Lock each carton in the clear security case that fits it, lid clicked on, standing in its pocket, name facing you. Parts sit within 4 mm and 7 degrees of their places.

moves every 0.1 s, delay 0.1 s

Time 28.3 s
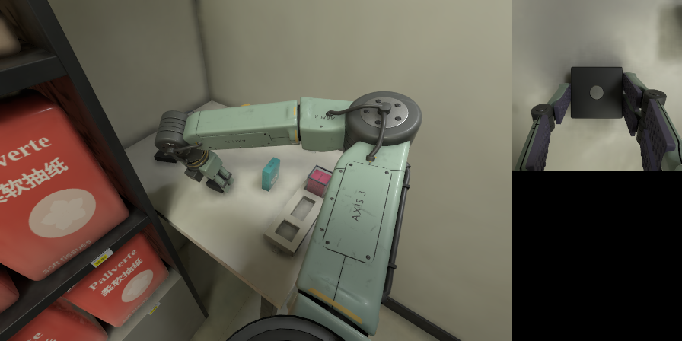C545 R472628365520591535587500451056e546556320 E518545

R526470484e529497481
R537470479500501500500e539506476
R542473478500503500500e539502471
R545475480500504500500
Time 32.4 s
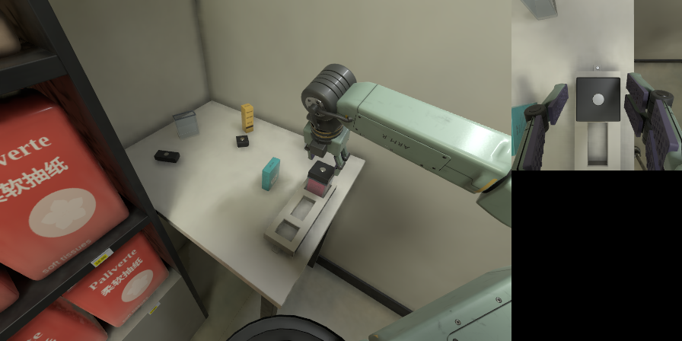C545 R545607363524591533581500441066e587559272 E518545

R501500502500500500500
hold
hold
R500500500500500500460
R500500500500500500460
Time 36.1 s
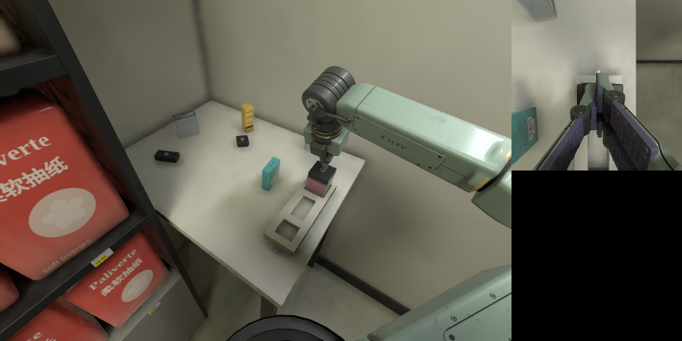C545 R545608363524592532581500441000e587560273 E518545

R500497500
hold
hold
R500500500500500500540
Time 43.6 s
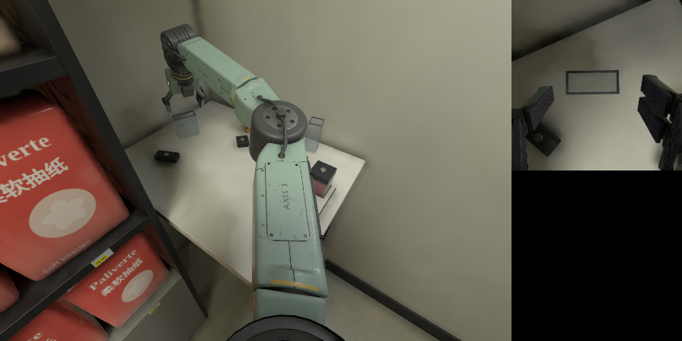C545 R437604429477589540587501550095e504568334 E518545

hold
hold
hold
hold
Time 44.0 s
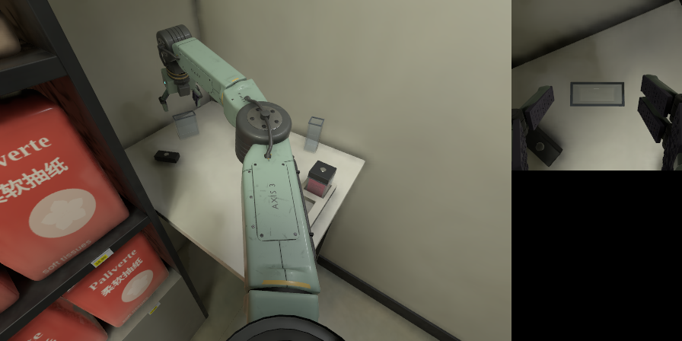C545 R436604430476588540587500550095e502568334 E518545

R500509501
R500518502
R501525502
R500525501
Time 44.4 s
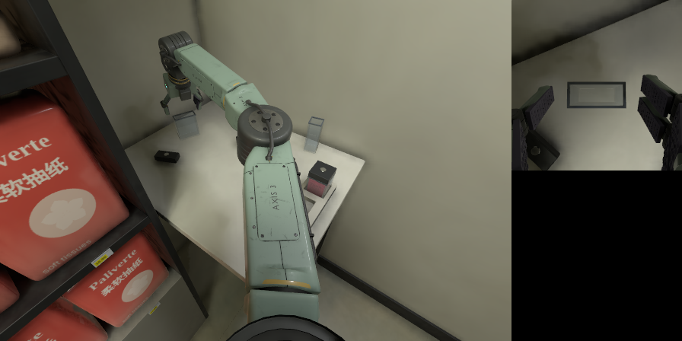C545 R436612431477588540587500550095e503571334 E518545

R500520500
R500515500
hold
R501502500
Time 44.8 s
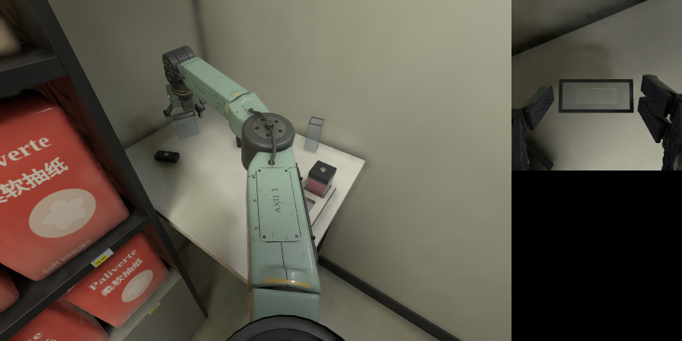C545 R436617431476588540587500550095e504574334 E518545

hold
R500500500
R499500500500500500477
hold
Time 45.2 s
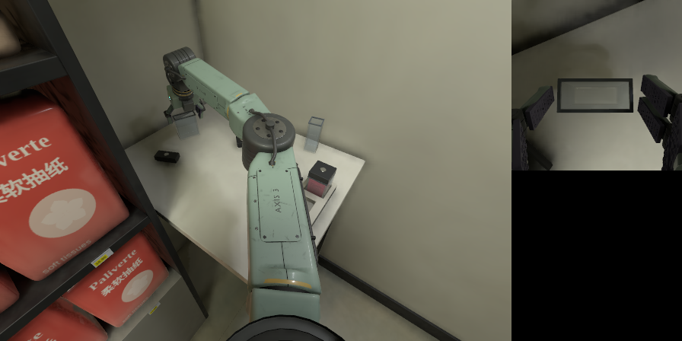C545 R436617431476588541587500550093e504574335 E518545

R500500500
hold
hold
hold
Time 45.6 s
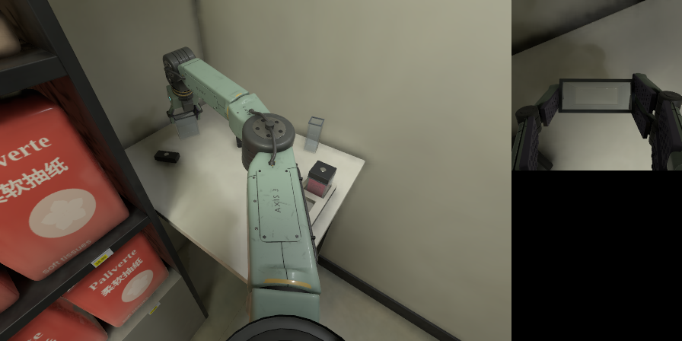C545 R436617431476588541587500550076e504574335 E518545

R501498499
R504490497500499500495
R508481493
R520477483500498500500
R532480473500497500500
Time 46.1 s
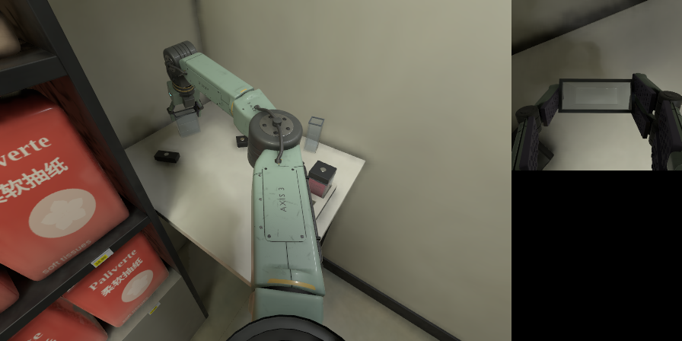C545 R440611428476588541586500551076e511571334 E518545

R540482466500496500500e562495489
R541484464499495500500
R541487464499495500500
R540488464499494500500
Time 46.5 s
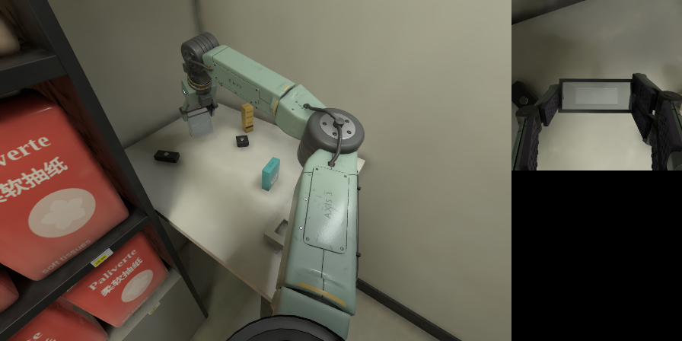C545 R456604413474588540583499556076e537568328 E518545

R541488463499494500500
R541488463498494500500
R541489463498494500500
R540490463499494500500
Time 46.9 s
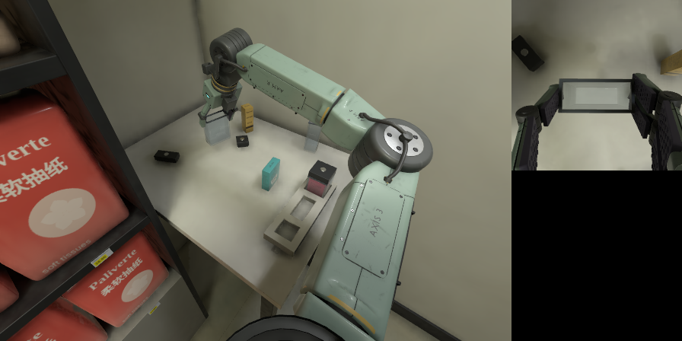C545 R476598396470588537577500564076e557568317 E518545

R540490463499494500500
R540490463499493500500
R540491463499493500500
R539492462499494500500
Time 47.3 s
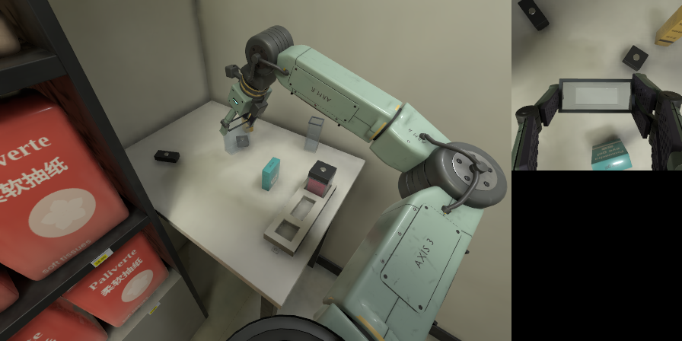C545 R490595382467588534572500570076e573569302 E518545

R539493462499494500500
R540494462499494500500e528514461
R540499462499494500500e525518461
R540504461499494500500
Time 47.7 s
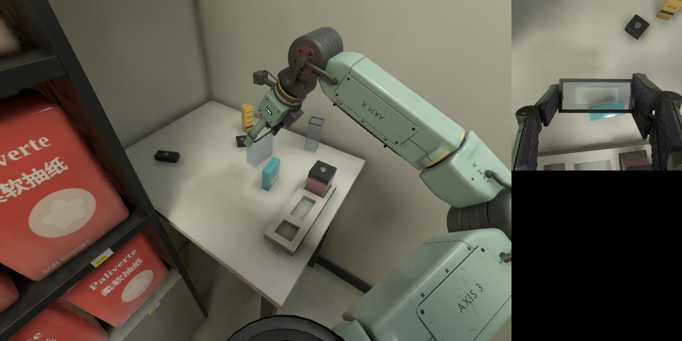C545 R509593364464588531565500576076e584575286 E518545

R539510462499495500500
R537516464499495500500
R535522466499495500500
R531525471
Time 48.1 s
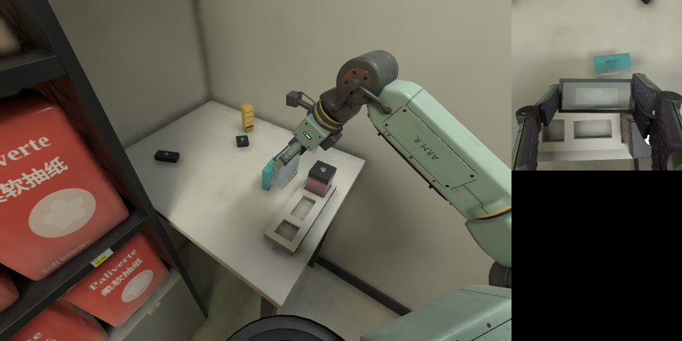C545 R522599351462588529560500580076e592585267 E518545

R523523478500498500500
R514517486
R506509493
R502503498
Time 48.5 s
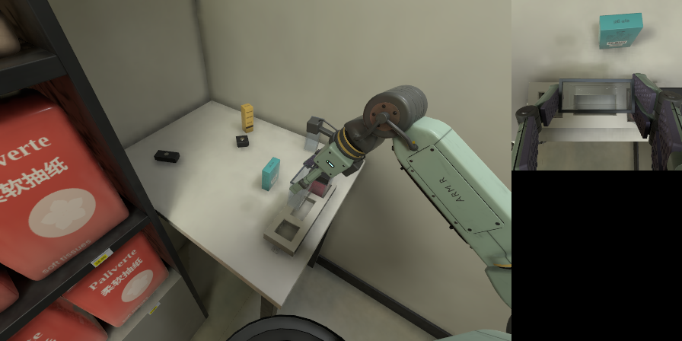C545 R529606344462588528559500581076e593592257 E518545

hold
hold
R505503496
R509508492499500500500
R508511494
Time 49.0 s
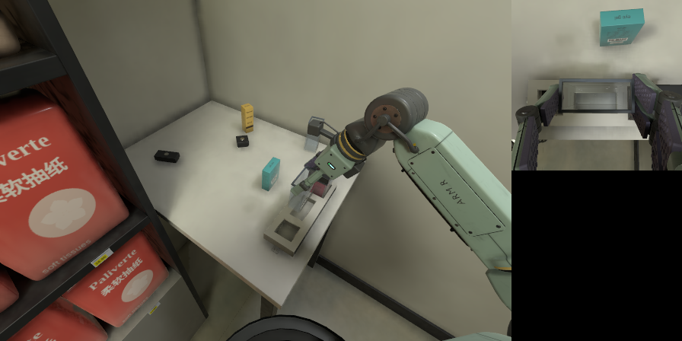C545 R531608342462588528559500581076e594594254 E518545

R503511498
R500511500
R500511500
R500511500
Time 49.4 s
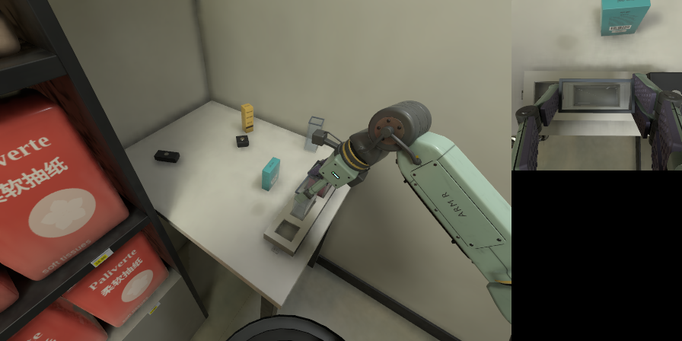C545 R532613342462588527559501581076e593597253 E518545

R500510500
hold
hold
R500502500500500500510
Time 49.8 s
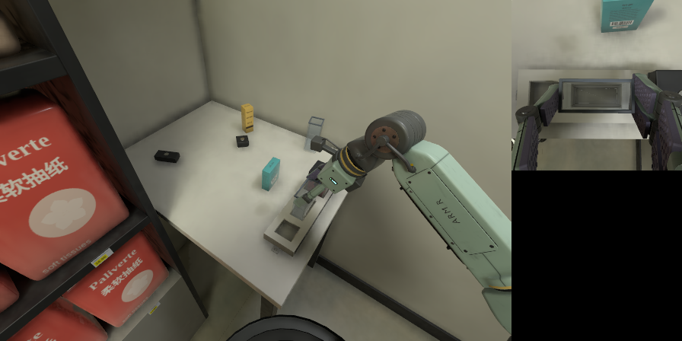C545 R532615342462588527559500581076e593598252 E518545

R500502500500500500508
hold
hold
R500498500
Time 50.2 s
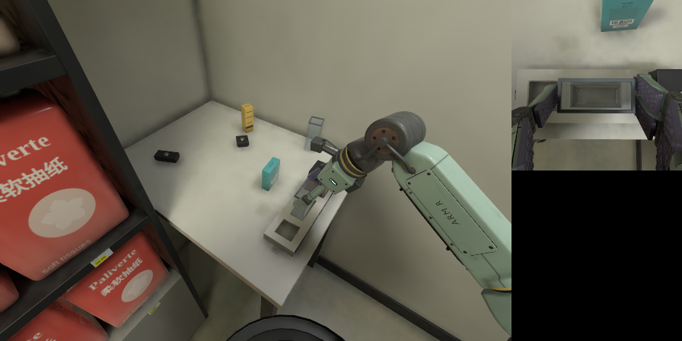C545 R531615342462588528559500581084e593598252 E518545

R500488500
R500477500500501500500
R499473502499509499500
R497475505498518498500
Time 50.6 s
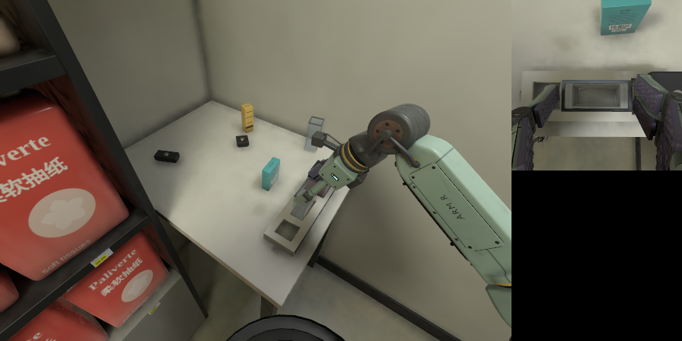C545 R531608342464589529563501578084e594593254 E518545

R494481509497527497500
R492487512497532497500
R491493513496536497500e496462518
R492496513496537498500e492460522
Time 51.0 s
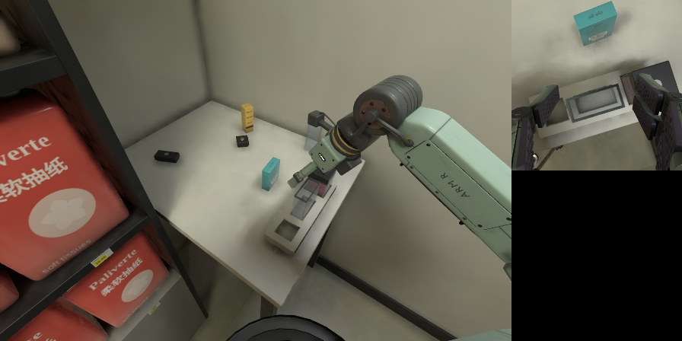C545 R529602346480591536587500549084e593576259 E518545

R492498513496536499500e490461523
R492499512495537500500e486461527
R492500511495537500500e483465530
R492501511495537500500e481468531
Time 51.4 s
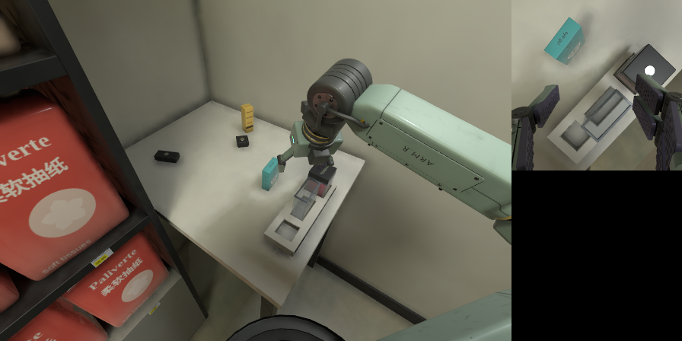C545 R526601351500594534600500498084e588561270 E518545

R492503510495537501500
R492503510496537502500
R493503510496536503500
R493503509497536503500
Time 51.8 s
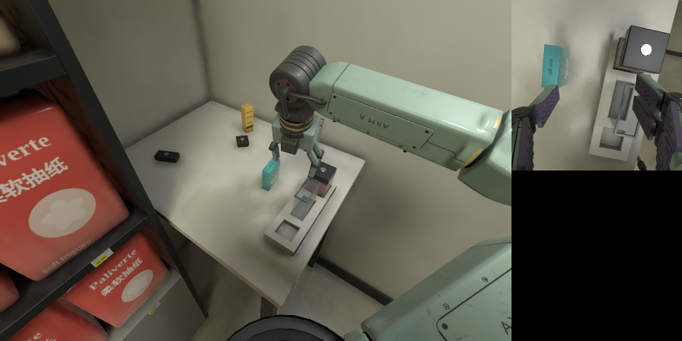C545 R522602356515596521581500441084e579550282 E518545

R493504509497536503500
R491505510497537504500e484496524
R491505510498537505500e489512526
R491506510498536505500e491514523
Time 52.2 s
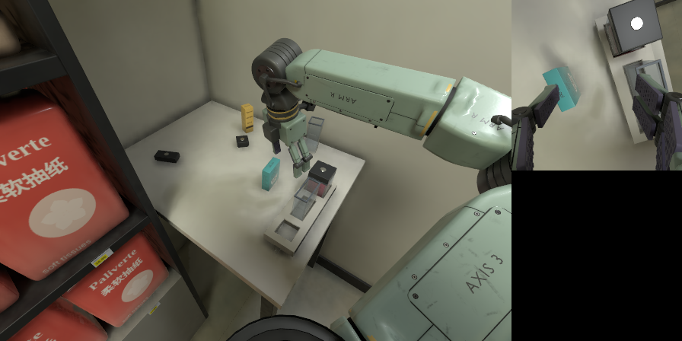C545 R519604360518598508539500408084e573549293 E518545

R491506511499536505500e490507518
R491505511500536505500e489501514
R490505511501536505500
R489506512501535505500
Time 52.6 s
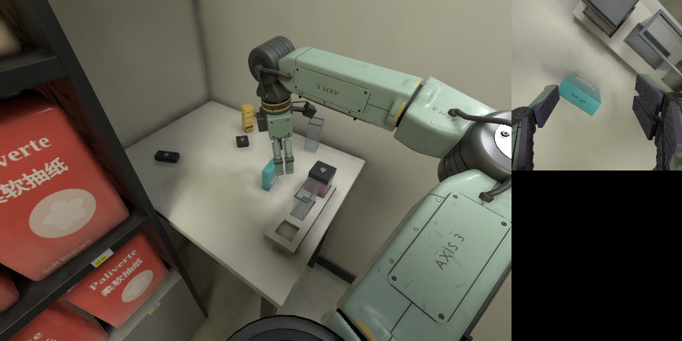C545 R515606364513599499493500400084e568551299 E518545

R489507513501531504500
R490507512501527503500
R494504507501516502500
R498501502501506501500
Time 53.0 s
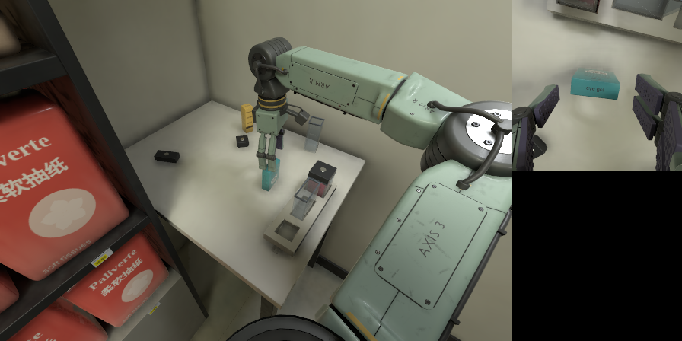C545 R511609369506600496451500413084e565551303 E518545

hold
hold
R499510501500501500500
R498519501500502500500
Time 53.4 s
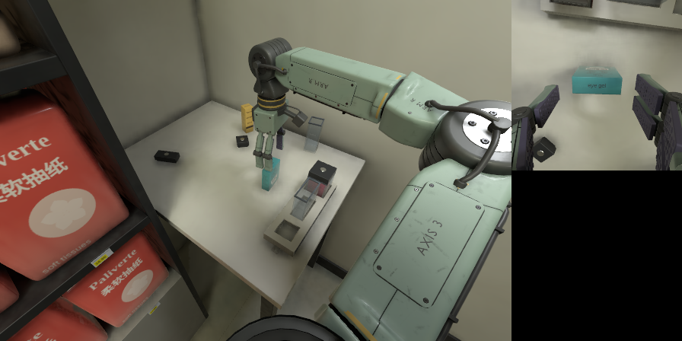C545 R511609369506600497450500413084e565552303 E518545

R498520500500502500500
R500515500
R500508500
hold
